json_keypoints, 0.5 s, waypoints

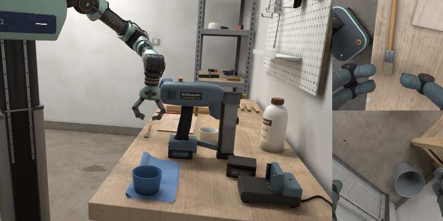R 657 -237 254, 0 0 -100, 0 100 0, 126, tips 0 -75 146, 12 74 147, -12 74 147. L 304 415 71, -7 -4 -100, 62 78 -8, 30, tips 0 24 130, 12 -22 130, -12 -23 130. Camera 1264 -231 397, -77 59 -24, 60 80 4
{"right": {"points": [656.8, -236.4, 374.3, 656.5, -309.6, 254.4, 656.6, -163.5, 254.2], "thumb": [0.0, -74.9, 145.6], "index": [11.5, 73.6, 146.7], "middle": [-11.5, 73.6, 146.7]}, "left": {"points": [312.2, 419.8, 190.8, 319.1, 434.0, 69.2, 288.0, 395.1, 73.2], "thumb": [0.0, 24.4, 129.6], "index": [11.5, -22.4, 130.3], "middle": [-11.5, -22.7, 130.1]}}

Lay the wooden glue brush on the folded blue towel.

{"right": {"points": [656.7, -236.5, 374.2, 656.6, -309.7, 254.3, 656.6, -163.6, 254.2]}, "left": {"points": [309.2, 427.0, 192.8, 314.3, 443.1, 71.4, 283.0, 404.8, 75.1], "thumb": [0.0, 24.1, 129.5], "index": [11.5, -23.0, 130.2], "middle": [-11.5, -23.1, 130.9]}}
